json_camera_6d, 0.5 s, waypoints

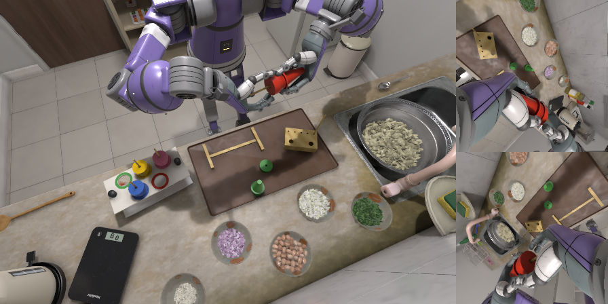R 102 -163 587, 87 -45 22, 9 58 81, 59, tips 15 9 124, 23 83 125, 6 84 125, -10 40 66. L 134 -179 590, -87 49 -10, -27 -63 -73, 32, tips 14 -23 124, 24 -69 125, 6 -70 125, -10 -43 56. Base. Camera 855, -2 -44 -90
{"right": {"position": [0.102, -0.163, 0.587], "rotation": [0.489, 0.685, -0.539, 0.088, 0.576, 0.812], "gripper": 0.059, "thumb": [0.015, 0.009, 0.124], "index": [0.023, 0.083, 0.125], "middle": [0.006, 0.084, 0.125], "ring": [-0.010, 0.040, 0.066]}, "left": {"position": [0.134, -0.179, 0.590], "rotation": [0.419, 0.603, -0.678, -0.268, -0.632, -0.727], "gripper": 0.032, "thumb": [0.014, -0.023, 0.124], "index": [0.024, -0.069, 0.125], "middle": [0.006, -0.070, 0.125], "ring": [-0.010, -0.043, 0.056]}, "base": [0.000, 0.000, 0.000]}

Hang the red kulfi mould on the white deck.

{"right": {"position": [0.105, -0.164, 0.587], "rotation": [0.487, 0.686, -0.541, 0.103, 0.569, 0.816], "gripper": 0.044, "thumb": [0.015, 0.015, 0.124], "index": [0.023, 0.074, 0.125], "middle": [0.006, 0.075, 0.125], "ring": [-0.010, 0.040, 0.066]}, "left": {"position": [0.134, -0.179, 0.590], "rotation": [0.419, 0.603, -0.678, -0.268, -0.631, -0.727], "gripper": 0.016, "thumb": [0.019, -0.063, 0.107], "index": [0.021, -0.049, 0.118], "middle": [0.005, -0.050, 0.116], "ring": [-0.010, -0.043, 0.056]}, "base": [0.000, 0.000, 0.000]}
